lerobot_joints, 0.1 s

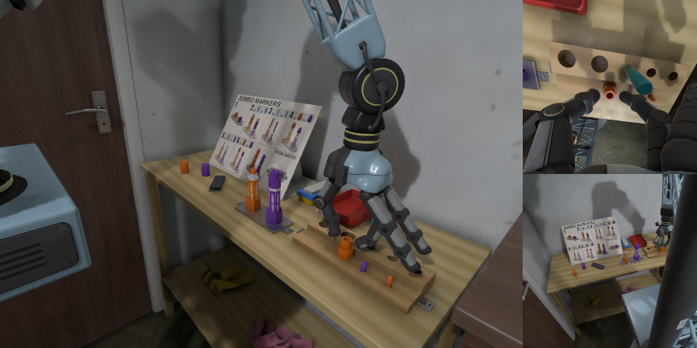R joints 7 34 -18 118 21 30 46, 587 -217 872, 0 0 -100, 7 -100 0, 33, tips 0 -29 176, 30 125 157, 0 27 178, -30 125 157. Torso joints 497. Camera 134 -455 1179, 63 69 -36, 74 -67 1
{"j1.pos": 7.3, "j2.pos": 34.4, "j3.pos": -18.4, "j4.pos": 118.1, "j5.pos": 20.6, "j6.pos": 30.5, "j7.pos": 45.5, "grip.pos": 22, "thumb_x.pos": 0.0, "thumb_y.pos": -29.4, "thumb_z.pos": 175.9, "index_x.pos": 30.3, "index_y.pos": 124.8, "index_z.pos": 157.0, "middle_x.pos": 0.0, "middle_y.pos": 26.9, "middle_z.pos": 177.9, "ring_x.pos": -30.3, "ring_y.pos": 124.9, "ring_z.pos": 156.9, "t1.pos": 497.0}

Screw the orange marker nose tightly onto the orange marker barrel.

{"j1.pos": 7.6, "j2.pos": 35.0, "j3.pos": -17.9, "j4.pos": 118.2, "j5.pos": 21.0, "j6.pos": 29.6, "j7.pos": 45.1, "grip.pos": 22, "thumb_x.pos": 0.0, "thumb_y.pos": -29.3, "thumb_z.pos": 175.2, "index_x.pos": 30.3, "index_y.pos": 124.1, "index_z.pos": 157.9, "middle_x.pos": 0.0, "middle_y.pos": 26.3, "middle_z.pos": 177.8, "ring_x.pos": -30.3, "ring_y.pos": 124.2, "ring_z.pos": 157.9, "t1.pos": 497.1}
